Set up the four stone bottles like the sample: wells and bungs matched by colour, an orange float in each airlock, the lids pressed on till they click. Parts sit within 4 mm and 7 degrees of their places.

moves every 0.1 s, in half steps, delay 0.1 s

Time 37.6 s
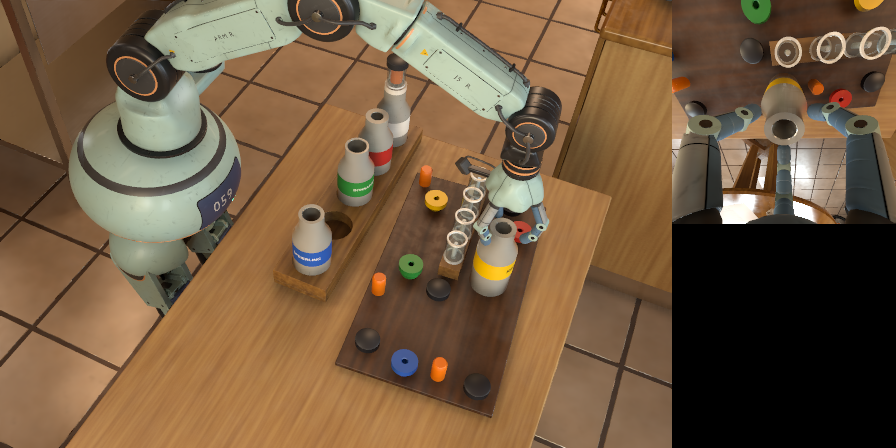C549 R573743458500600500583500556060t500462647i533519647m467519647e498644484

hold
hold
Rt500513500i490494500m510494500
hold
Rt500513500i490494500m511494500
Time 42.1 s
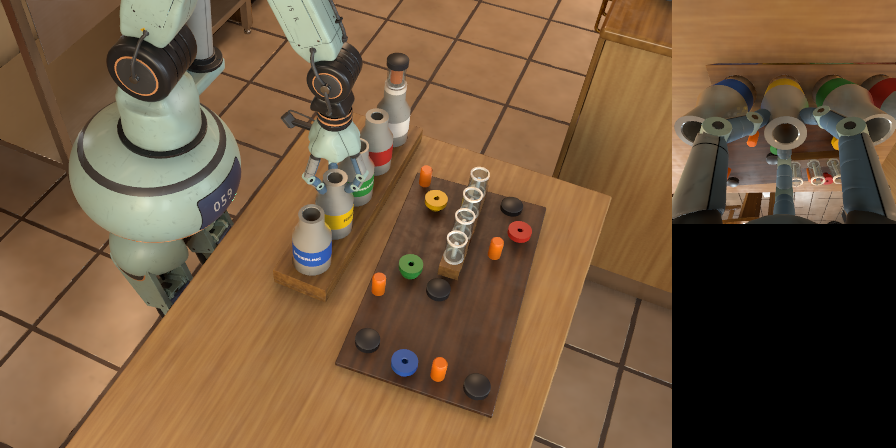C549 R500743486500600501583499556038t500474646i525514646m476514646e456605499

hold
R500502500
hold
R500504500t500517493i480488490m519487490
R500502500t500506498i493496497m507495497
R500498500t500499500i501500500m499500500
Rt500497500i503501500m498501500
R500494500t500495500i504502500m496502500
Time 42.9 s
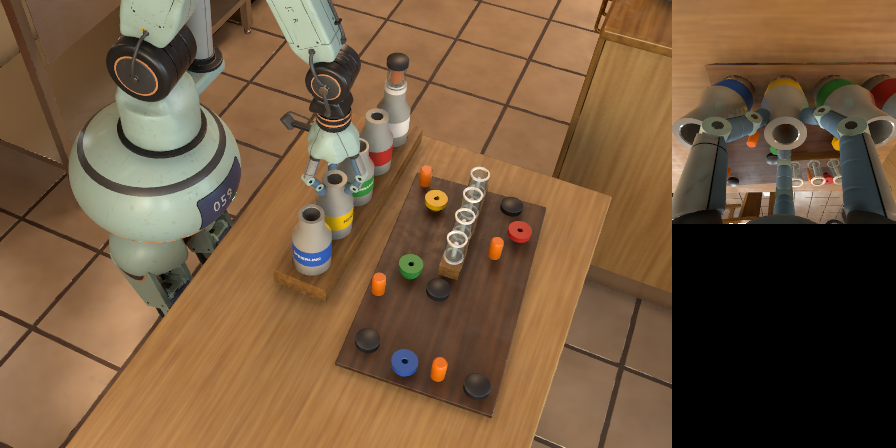C549 R500743486501600501583499556040t500473647i525515646m475515646e457605499

R500474500t500488500i509505500m491505500
R504456498500504500500t500490500i507504500
R518448490500516500500t500494500i504502500m495503500
R534458479500528500500m499500500
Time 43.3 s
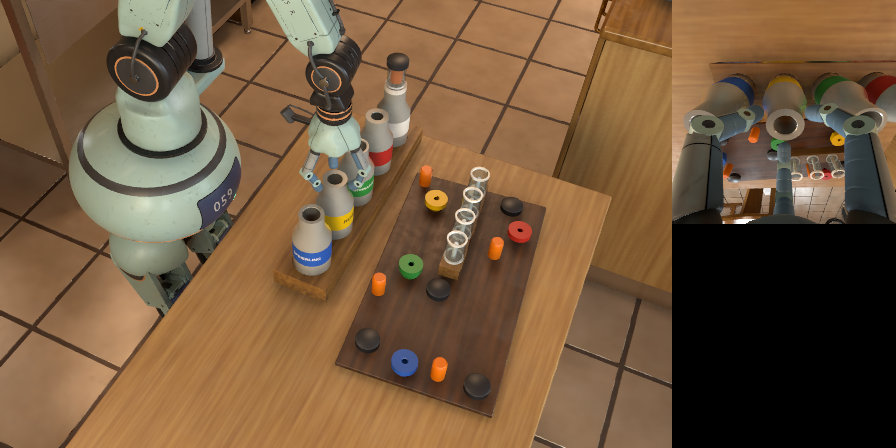C549 R500738486501600500583499555058t500463647i532519646m468519647e452603501

R552486469501534502500
R560520463501536502500
R560540463500538500500
R557548466500538500500
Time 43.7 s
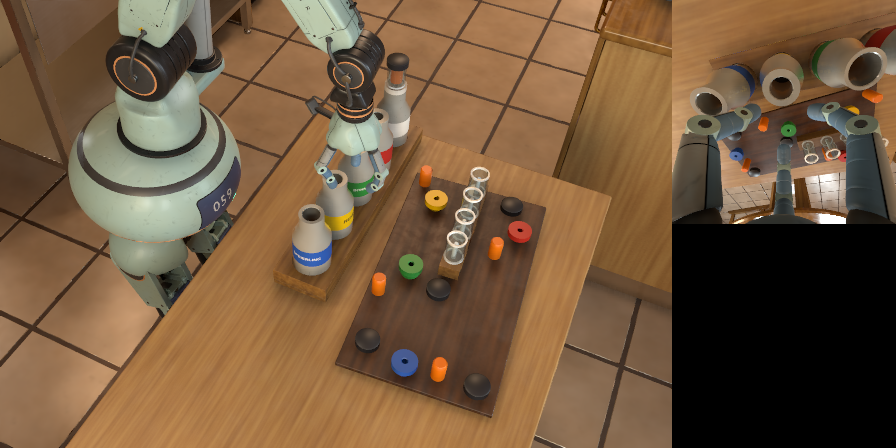C549 R510734480500600501594500534060t500462647i533519646m467519647e456605498

R554550468500538500500
R554550468499536498500
R552552469499536498500
R550554470500538500500
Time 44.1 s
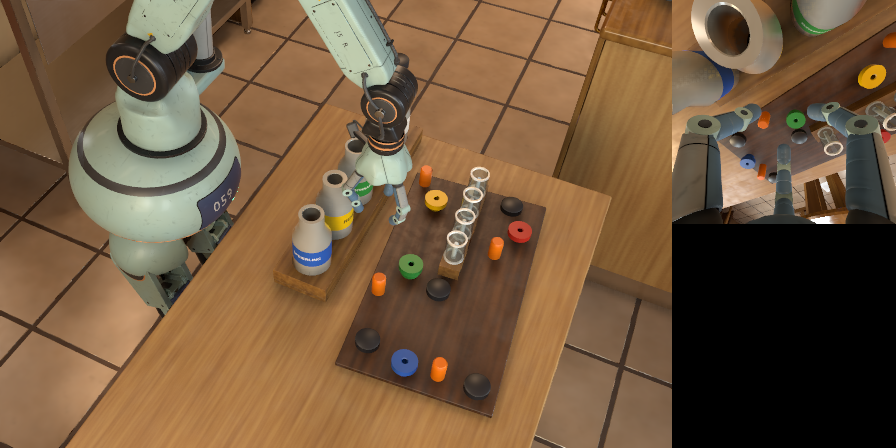C549 R522745472500600501600500506060t500462647i533519646m467519647e471614492

R550558470498538501500
R548560470497534499500
R540558476499524498500
R527550482499514498500
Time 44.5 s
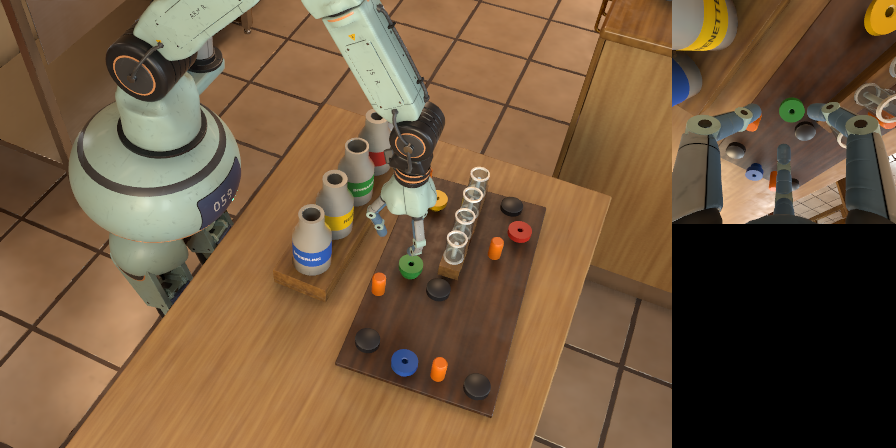C549 R533758466499600500598501479060t500462647i533519646m467519647e484626486

R514528492
R504508498
hold
R498500501
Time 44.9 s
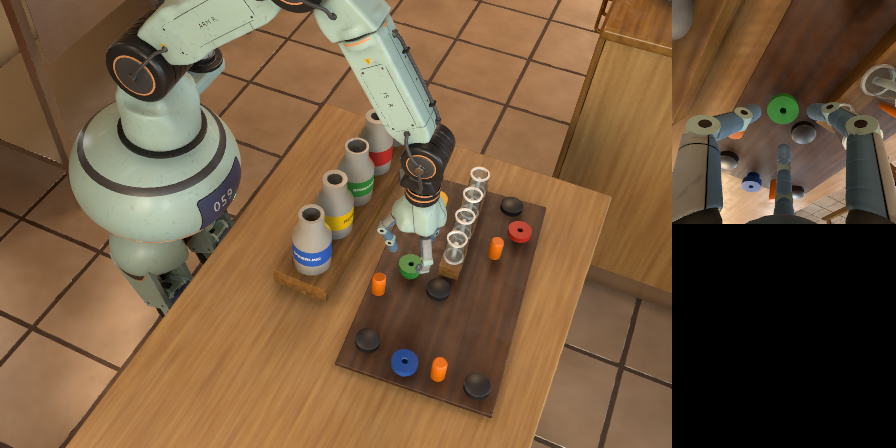C549 R537764463500600500596500473060t500462647i533519646m467519647e489632484

R500504500t500501500m501500500
R500522500t500505499i494497499m506497499
R498538501t500501500i499500500m501500500
R498546501i499500500
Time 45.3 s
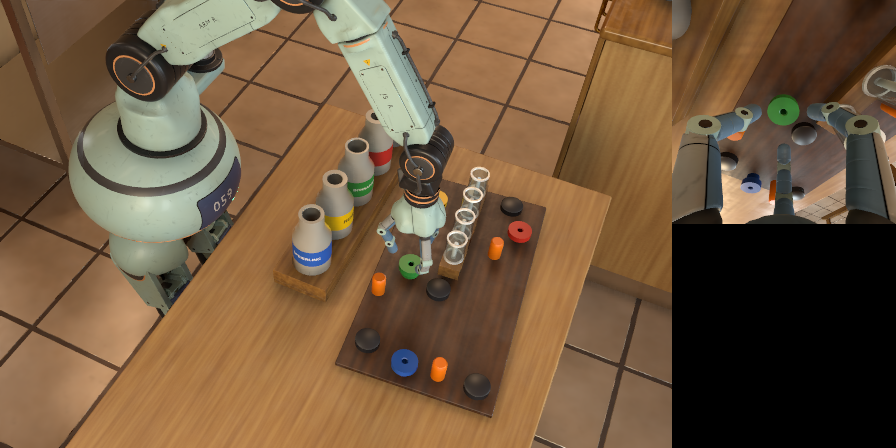C549 R537766463500600500596500473058t500463647i533519646m468519646e489633483

R500540500
R502524499
R500508500
hold
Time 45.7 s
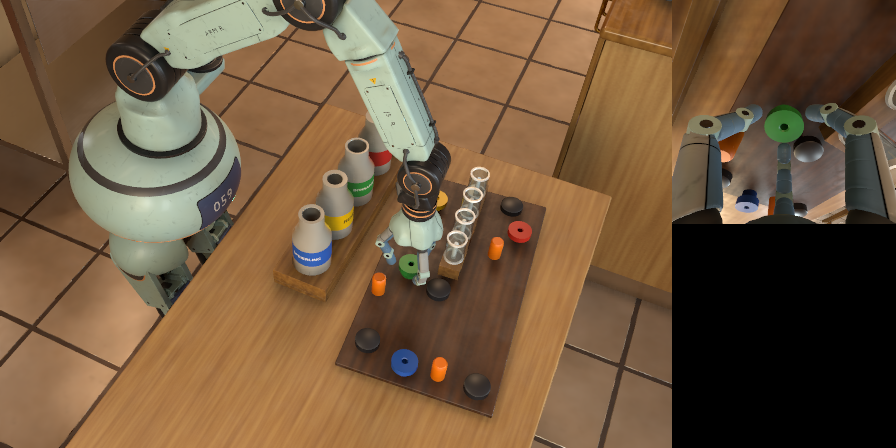C549 R537774464500600500596500473057t500463647i531518646m468519646e493638482

hold
Rt500506500i496497500m505497500
Rt500512500i490494500m510494500
Rt500512500m510494500
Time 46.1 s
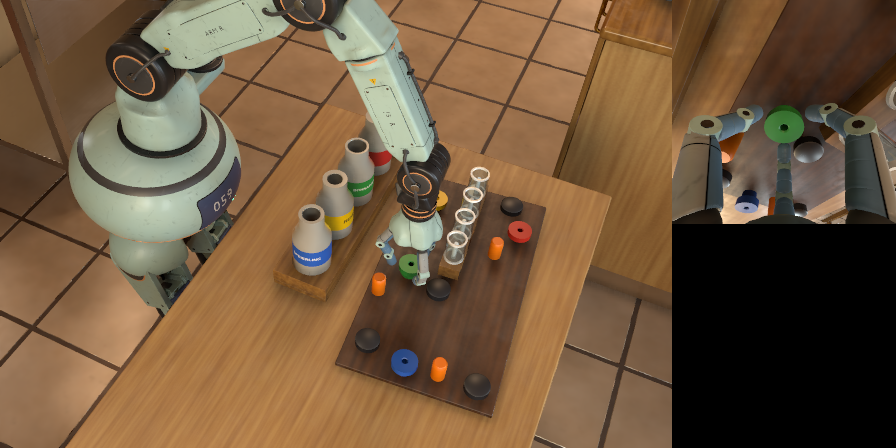C549 R537774464500600500596500473053t500466647i530517646m470518647e493638482

Rt500505500i492495500m505497500
Rt500506498i494496498m507496498
R498498501t500518492i479488489m522487489
R496480506500498500500t500529485i466481478m535480477
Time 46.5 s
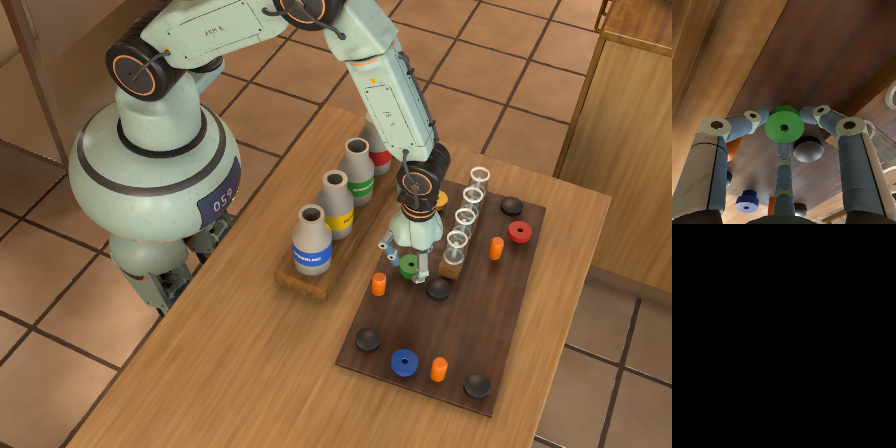C549 R537774464500600500596500473041t500472647i525514647m475515647e493638482

R493460514500492500500t500532483i463479474m537478473
R484442529501480502500
R478432540501470502500t500530484
R474428546500464500500m535478475
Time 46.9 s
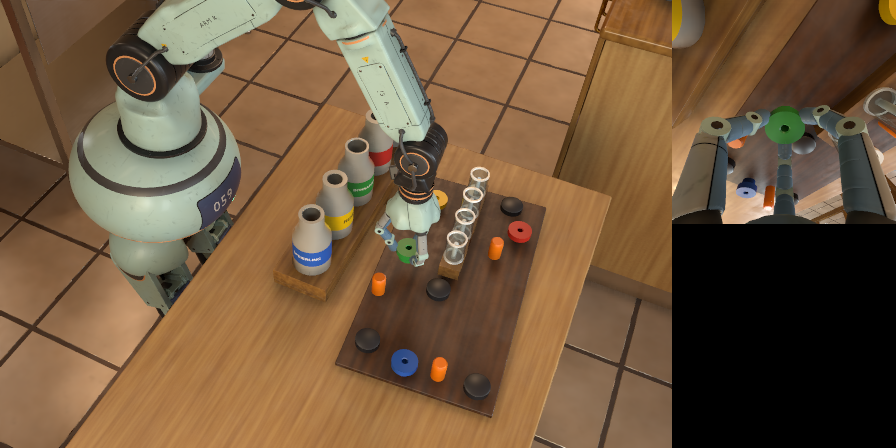C549 R534764468500600500599500483038t500474646i524514646m477515646e489632485

R471430549500462500500
R471430549500462500500
R473432549501464502500
R472432551501464502500
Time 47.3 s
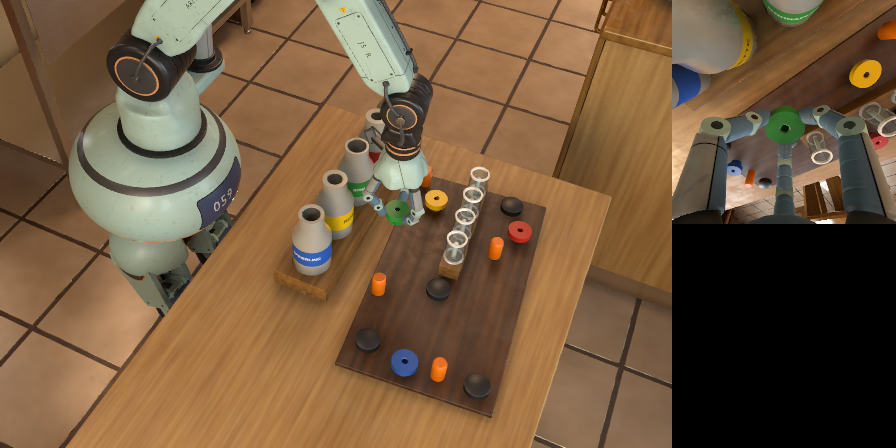C549 R528749479501600499599500511038t500474646i525513646m477515646e478619493

R471434554501464502500
R468438557501464502500
R465444561503464501500
R461454567503464501500
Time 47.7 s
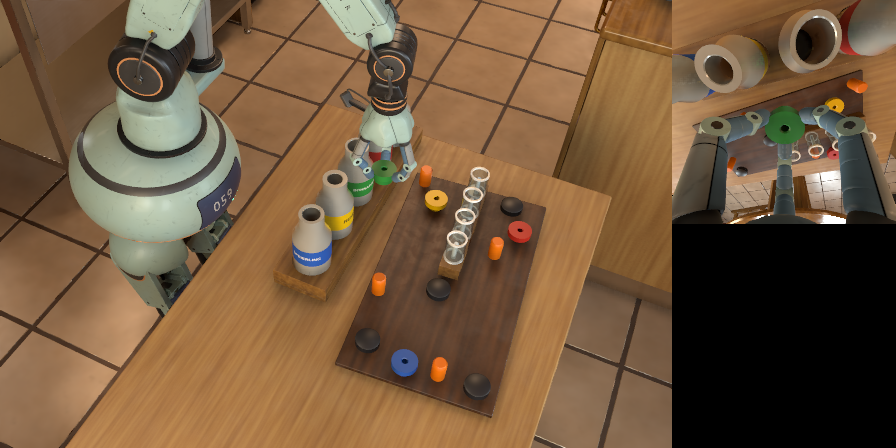C549 R521735491500600499593500538038t500474646i525513646m477515646e465609501

R459466572500468500500
R464484563500478500500
R471500549501488502500
R486504528i463481474m535477475
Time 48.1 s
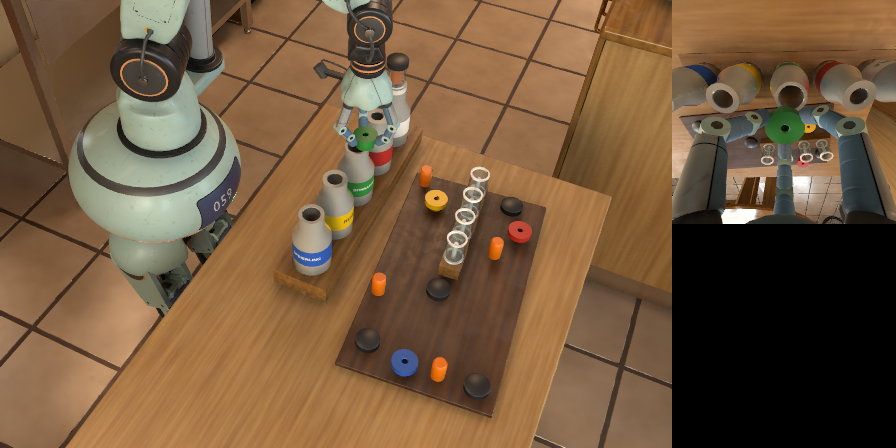C549 R513729505501600499583500556038t500474646i525513646m477515646e454604507

hold
hold
hold
R493510503
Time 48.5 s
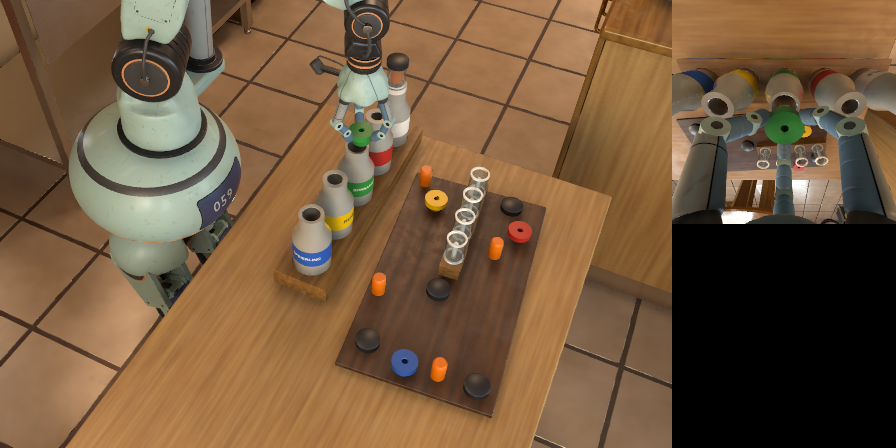C549 R512730507500600500583500556038t500474646i524514646m476514646e453603508

R489520505
R491520504
R498514501500498500500
R500512500500484500500
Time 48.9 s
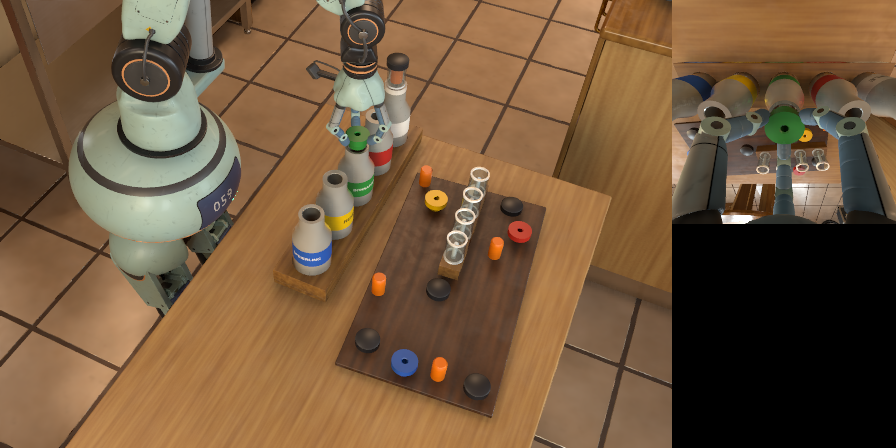C549 R511733508500600500583500556038t500474646i524514646m476514646e454604508

R500512500500470500500
R500516500500464500500
R500520500500464500500
R499526498500462500500i465480476m536479475
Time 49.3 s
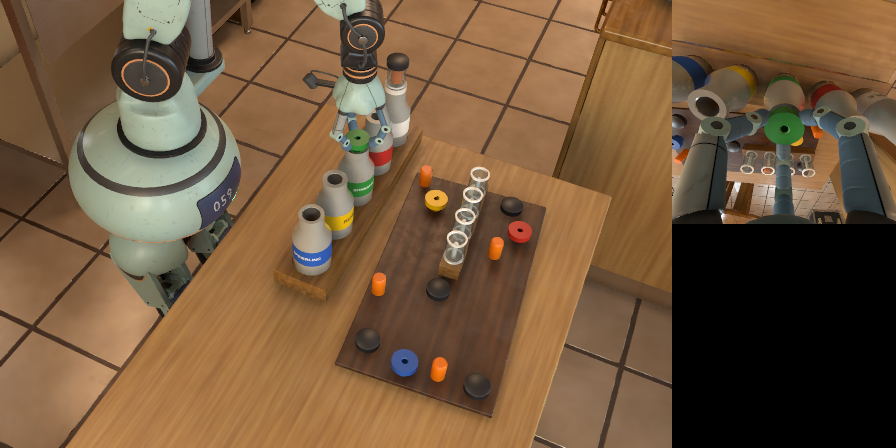C549 R511736508500600500569500573038t500474646i523514645m475513646e456605508

R499532498500464500500
R502528499500478500500
hold
hold
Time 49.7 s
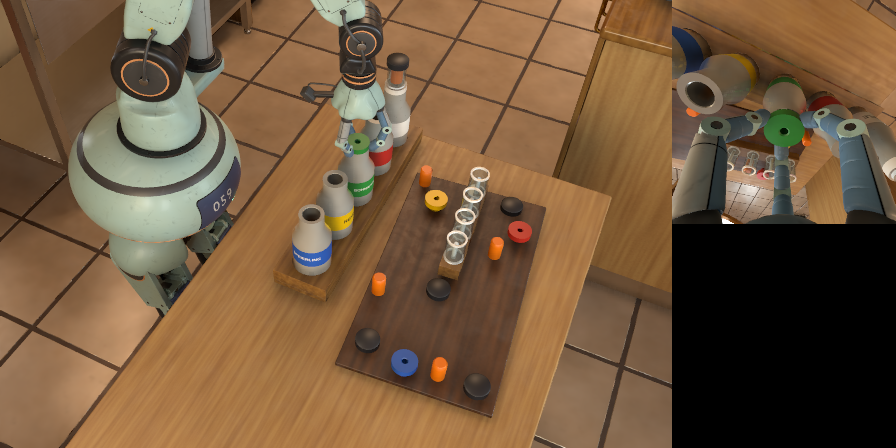C549 R511738508500600500553500585038t500474646i521516644m474511646e459605508

R502506499t500523489i475482485m531485483
R502500499t500508497i491493496m512495496
R502498499t500499500i501500500m499500500
R500496500t500497500i502502500m498501500
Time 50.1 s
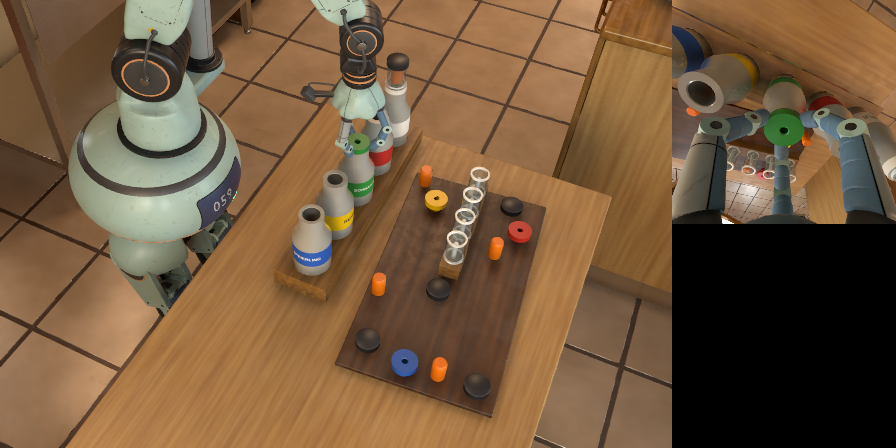C549 R511738508500600500553500585039t500473646i522516645m473512646e458605508

R502478499t500496500i503503500m496502500
R510460498500502500500t500491500i508503501m494505500
R534452492500512500500t500491500i509502501m496506500
R560460483500522500500t500494500i506500501
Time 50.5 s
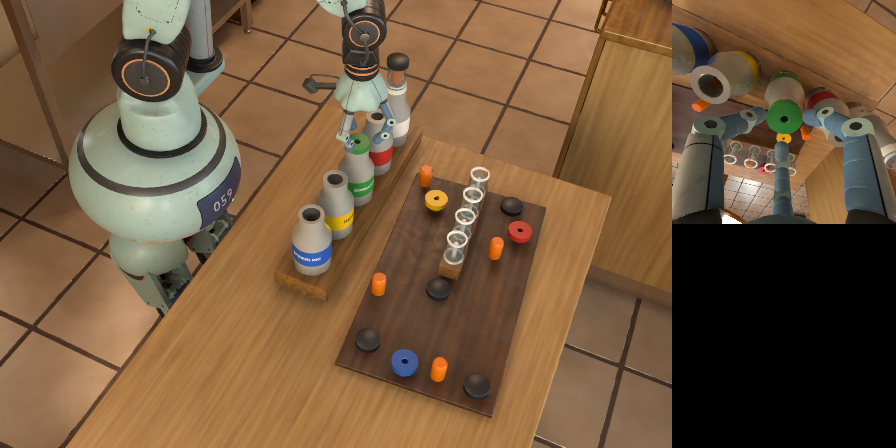C549 R512732507500600500554500584052t500466646i527519645m469515646e455604508

R584482477500528500500t500499500m500502500
R599504472500532500500
R601520472500532500500
R599528472500532500500
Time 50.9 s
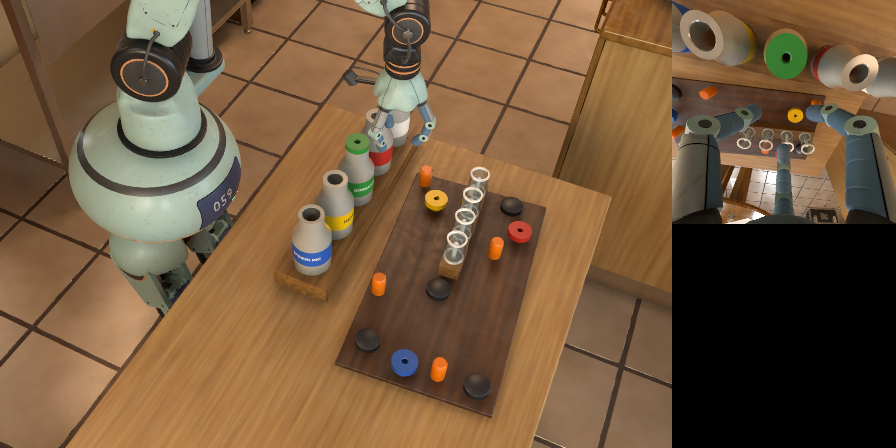C549 R531729502500600500571500570058t500463646i531519646m468518646e464608506

R597532473500532500500
R597536473499534498500
R597538473499534498500
R596540474499532498500
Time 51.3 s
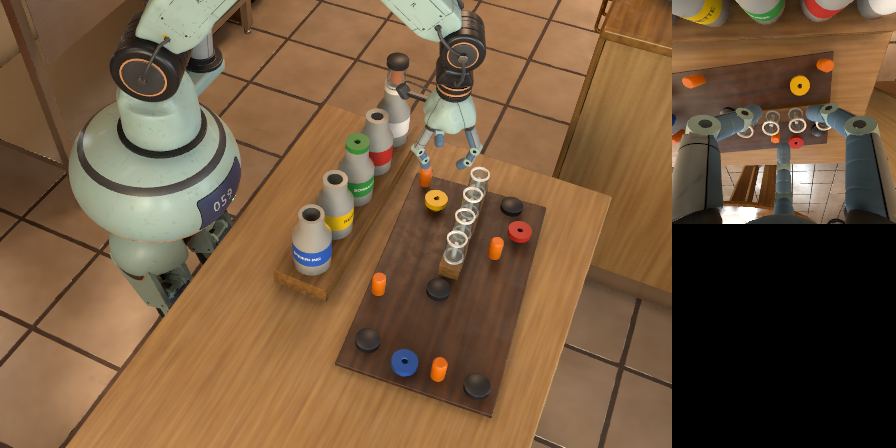C549 R552737496499600500586501551057t500463646i531519646m468518646e482620503

R596544474499532498500
R592544476501532497500
R592550476501534497500
R591554474499532498500
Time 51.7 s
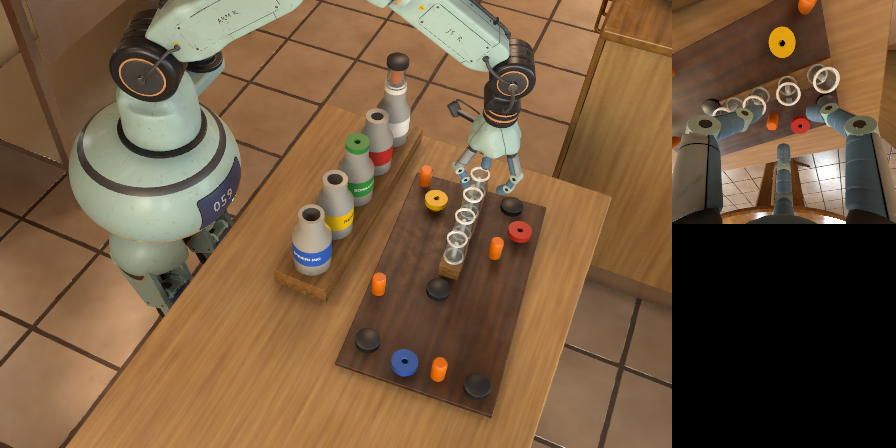C549 R573746490499600501596501528057t500463646i531519646m468518646e497637500

R584562477499528498500
R575568481498524496500
R551564487498514496500
R527552493499506498500
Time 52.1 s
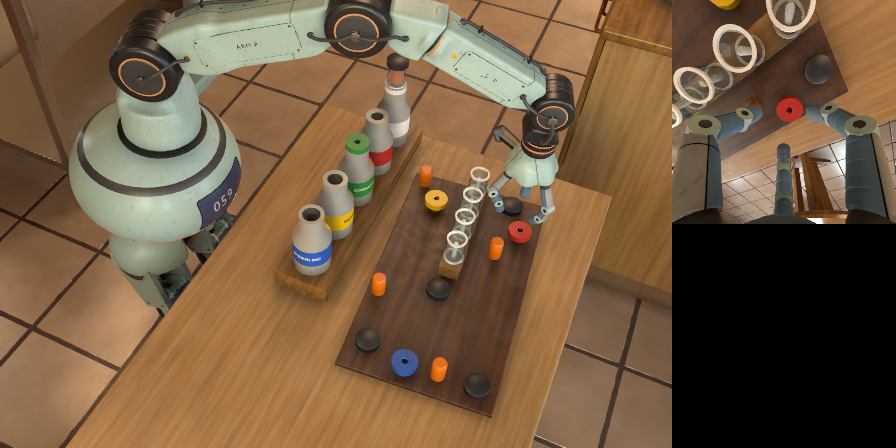C549 R590759485499600500600501509057t500463646i531519646m468518646e510661497

R512530497
hold
hold
hold
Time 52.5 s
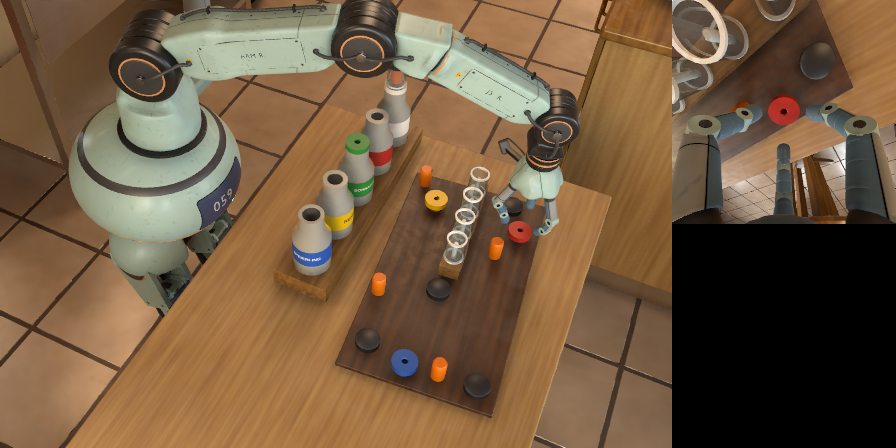C549 R592765485500600500600500507057t500463646i531519646m468518646e512670497

R500520500
R500540500
R500548500
R500542500
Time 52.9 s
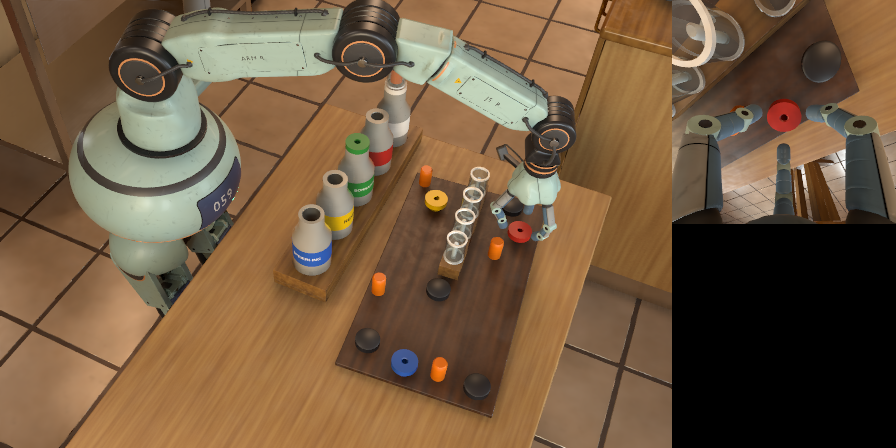C549 R592770485500600500600500507057t500463646i531519646m468518646e513672497

R500526500
hold
hold
hold
Rt500511500i491494500m510495500
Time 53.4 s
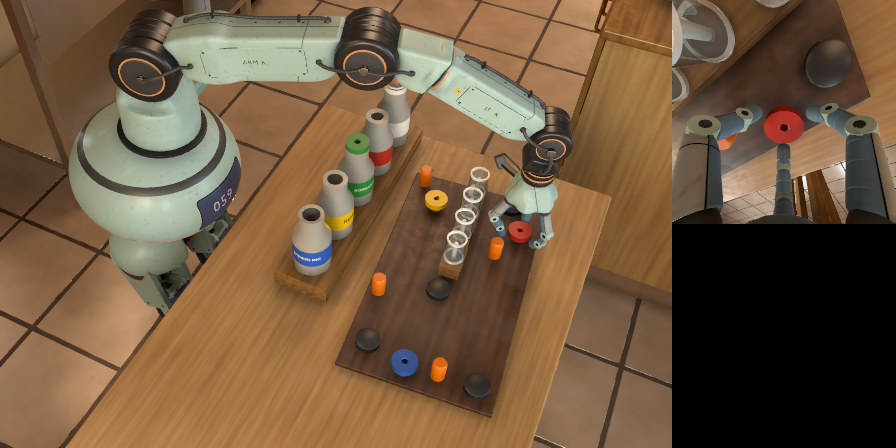C549 R592775485500600500600500507057t500463646i531519646m468518646e513676497

hold
Rt500512500i491494500m510495500
Rt500503499i497498499m504498499
Rt500513494i483490492m518490492
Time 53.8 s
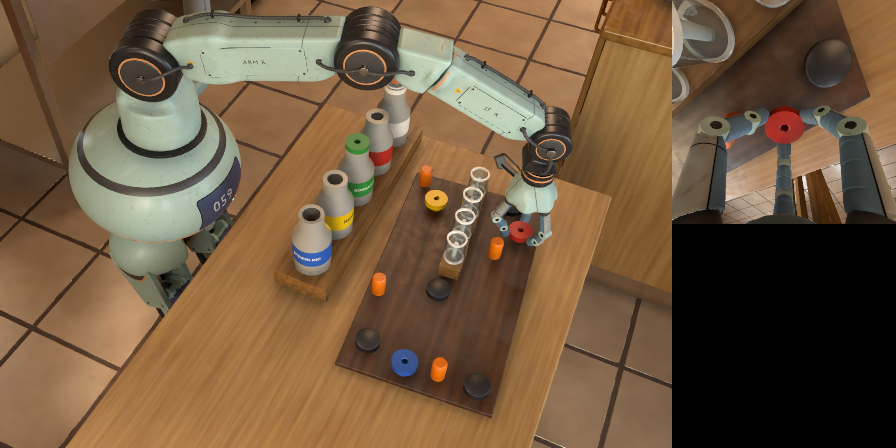C549 R592775485500600500600500507041t500473647i525515647m475515647e513676497

Rt500524487i469482481m531482480
Rt500530484i464479475m536479474
Rm535479475
Rt500528485
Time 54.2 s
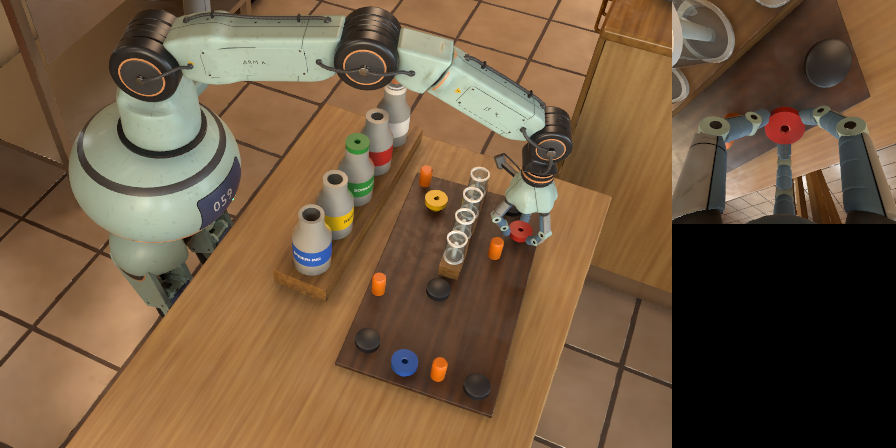C549 R592775485500600500600500507037t500474645i524514645m477514645e513676497

Rm534479476
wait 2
R500488500
R498468501500498500500
R490446507500494500500
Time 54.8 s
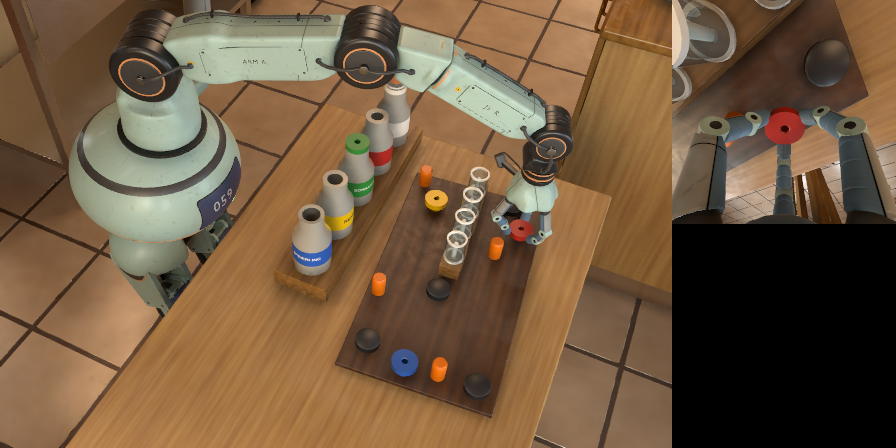C549 R592773485500600500600500507037t500474645i524514645m476514645e513676497

R474426516500490500500
R458416525500486500500
R445418535500482500500
R437428540500482500500
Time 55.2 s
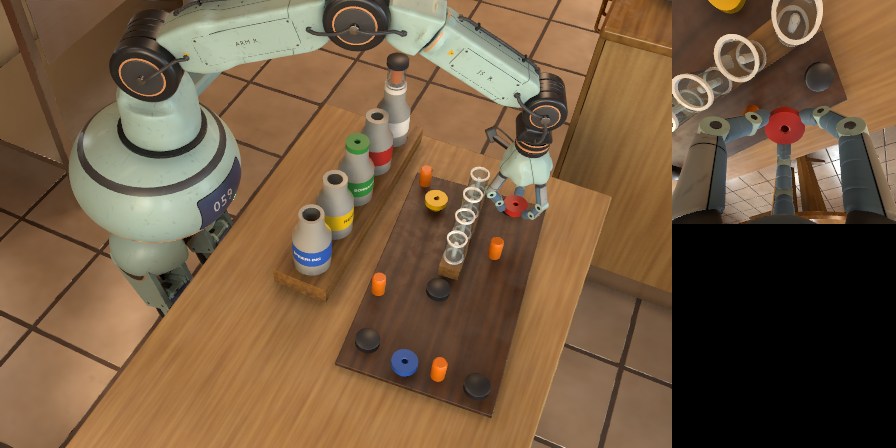C549 R585757489501600500599499516037t500474645i524514645m476514645e509658498

R430434545501482502500
R427442547501482502500
R425448548501482502500
R421454549501482502500
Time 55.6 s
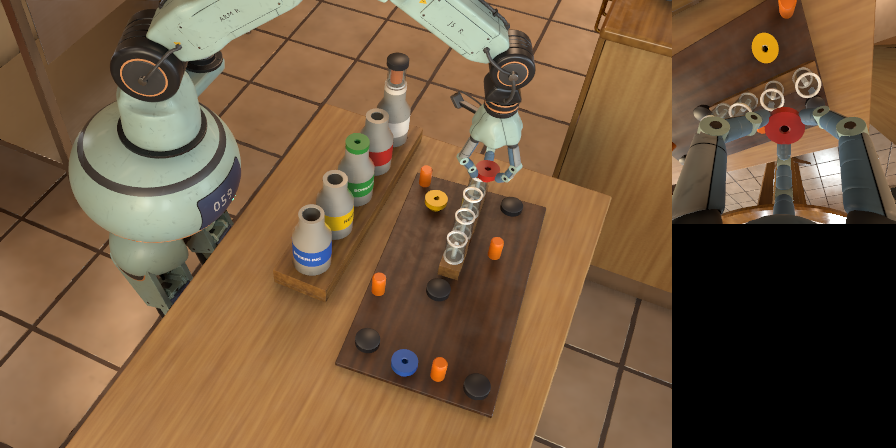C549 R570743498501600500596499529037t500474645i524514645m476514645e498637503

R420458552501482502500
R418464553501482502500
R416468554501482502500
R415474554501482502500
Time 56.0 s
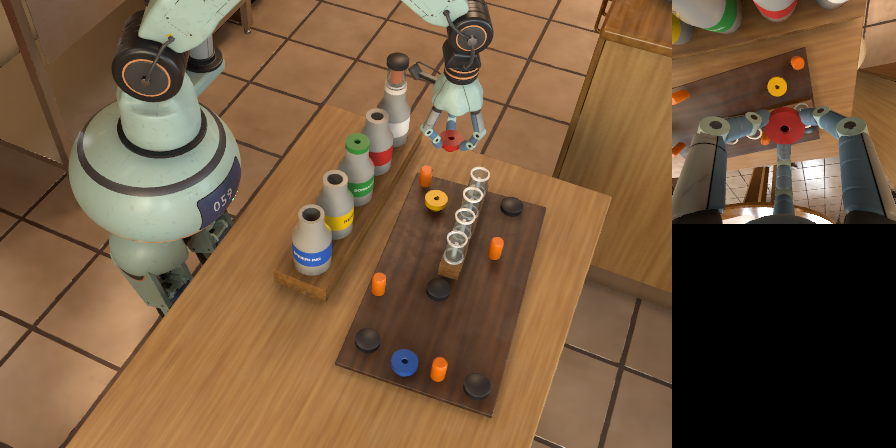C549 R553735510501600500591499542037t500474645i524514645m476514645e484621508

R413478555499482503500
R415484554499484503500
R416490554501486502500
R423494549501490502500
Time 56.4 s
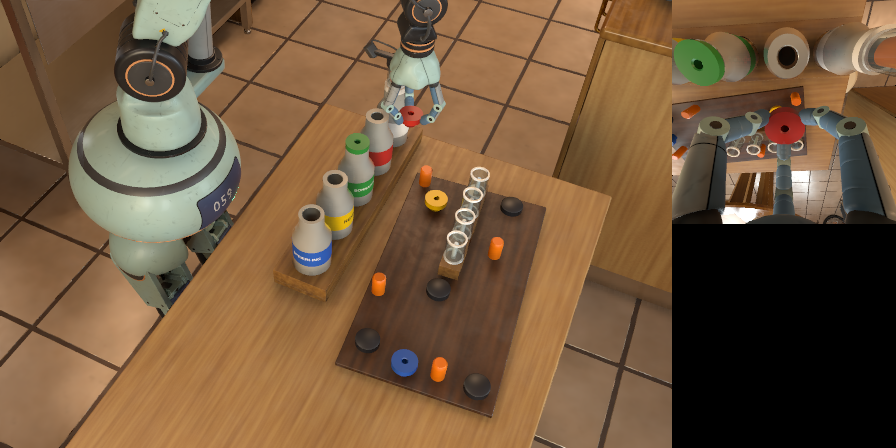C549 R534731521501600500585500553037t500474645i524514645m476514645e470611513

R440496539
R463498525501498502500
hold
R498500501
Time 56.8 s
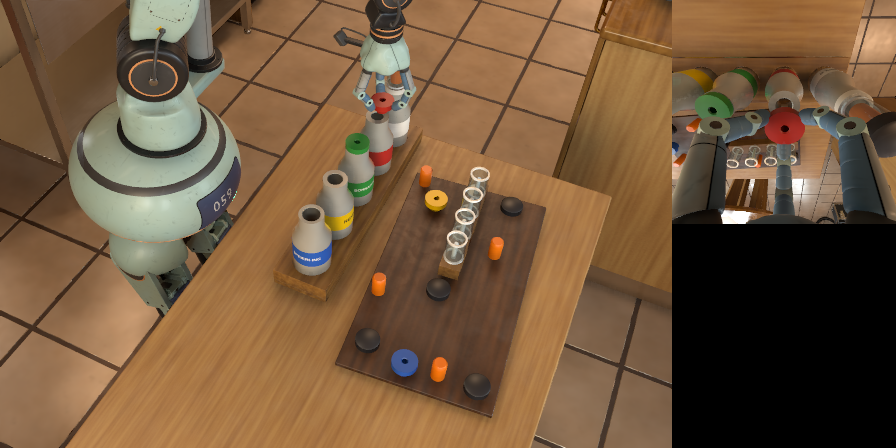C549 R523730529501600500583500556037t500474645i524514645m476514645e461607515

Rm535480476
hold
R496506502
R491516504
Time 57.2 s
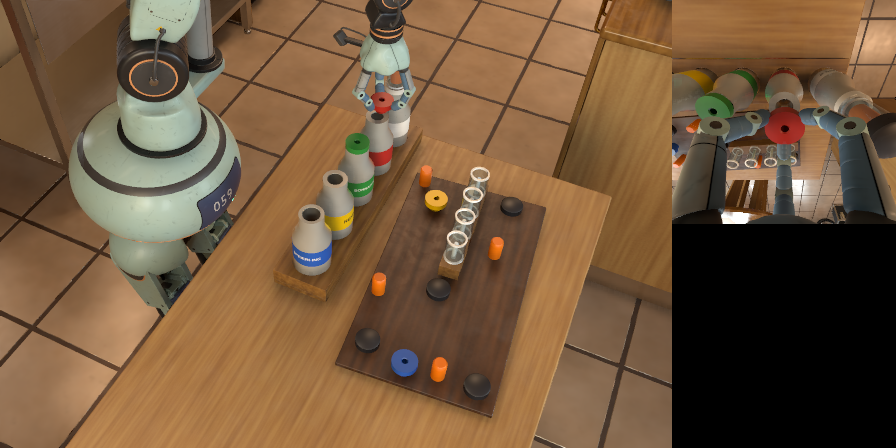C549 R523730529500600500583500556037t500474645i524514645m477514645e461607515

R489522505
R494518502
R500512500500492500500
R500512500500476500500
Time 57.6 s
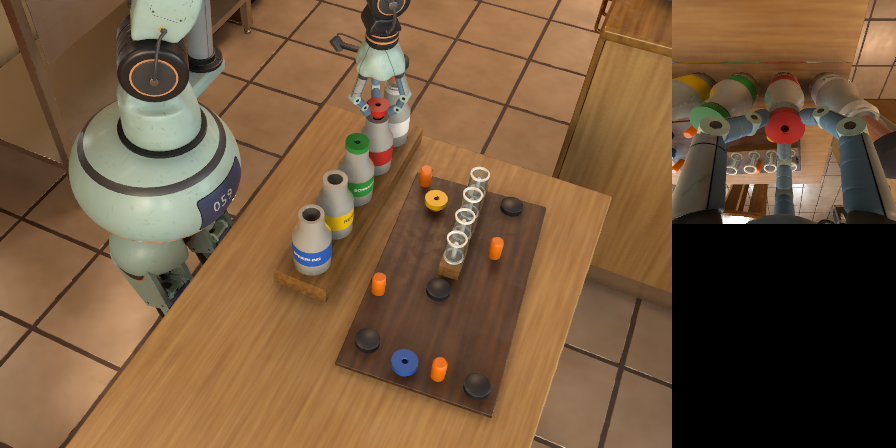C549 R521734529500600500582500557037t500474645i524514645m477514645e463607516

R500514500500466500500
R500518500500464500500
R499524498500464500500
R499530498500462500500
